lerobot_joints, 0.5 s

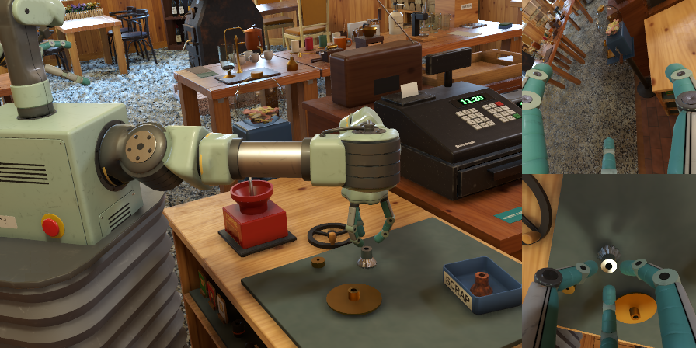R joints -40 90 31 110 -123 98 -48, 341 -514 961, 0 0 -100, -78 -62 0, 33, tips 0 -24 147, 21 12 147, -21 12 146. L joints 96 68 -44 144 -130 104 -73, 419 237 1302, 82 -29 -50, -39 -91 -11, 142, tips 0 82 147, 71 -41 147, -71 -41 147. Torso joints 418. Base. Camera -832 -773 1590, 86 36 -36, 35 -93 -10
{"right_j1.pos": -39.9, "right_j2.pos": 90.4, "right_j3.pos": 31.3, "right_j4.pos": 110.1, "right_j5.pos": -122.6, "right_j6.pos": 98.3, "right_j7.pos": -47.9, "right_grip.pos": 23, "right_thumb_x.pos": 0.0, "right_thumb_y.pos": -24.5, "right_thumb_z.pos": 146.5, "right_index_x.pos": 20.9, "right_index_y.pos": 12.4, "right_index_z.pos": 146.9, "right_middle_x.pos": -20.9, "right_middle_y.pos": 12.3, "right_middle_z.pos": 146.3, "left_j1.pos": 96.2, "left_j2.pos": 67.6, "left_j3.pos": -43.8, "left_j4.pos": 143.8, "left_j5.pos": -130.2, "left_j6.pos": 104.2, "left_j7.pos": -72.6, "left_grip.pos": 100, "left_thumb_x.pos": 0.0, "left_thumb_y.pos": 82.0, "left_thumb_z.pos": 146.6, "left_index_x.pos": 71.1, "left_index_y.pos": -41.1, "left_index_z.pos": 146.5, "left_middle_x.pos": -71.1, "left_middle_y.pos": -41.0, "left_middle_z.pos": 146.5, "t1.pos": 417.8, "forward.pos": 0.0, "left.pos": 0.0, "turn_left.pos": 0.0}

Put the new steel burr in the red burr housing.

{"right_j1.pos": -43.0, "right_j2.pos": 91.8, "right_j3.pos": 28.1, "right_j4.pos": 109.2, "right_j5.pos": -120.1, "right_j6.pos": 89.8, "right_j7.pos": -44.1, "right_grip.pos": 23, "right_thumb_x.pos": 0.0, "right_thumb_y.pos": -24.6, "right_thumb_z.pos": 146.5, "right_index_x.pos": 21.2, "right_index_y.pos": 12.5, "right_index_z.pos": 147.0, "right_middle_x.pos": -21.1, "right_middle_y.pos": 12.6, "right_middle_z.pos": 146.4, "left_j1.pos": 96.2, "left_j2.pos": 67.7, "left_j3.pos": -43.8, "left_j4.pos": 143.8, "left_j5.pos": -130.2, "left_j6.pos": 104.2, "left_j7.pos": -72.6, "left_grip.pos": 100, "left_thumb_x.pos": 0.0, "left_thumb_y.pos": 82.0, "left_thumb_z.pos": 146.6, "left_index_x.pos": 71.1, "left_index_y.pos": -41.1, "left_index_z.pos": 146.5, "left_middle_x.pos": -71.1, "left_middle_y.pos": -41.0, "left_middle_z.pos": 146.5, "t1.pos": 417.8, "forward.pos": -0.2, "left.pos": -0.1, "turn_left.pos": 0.0}
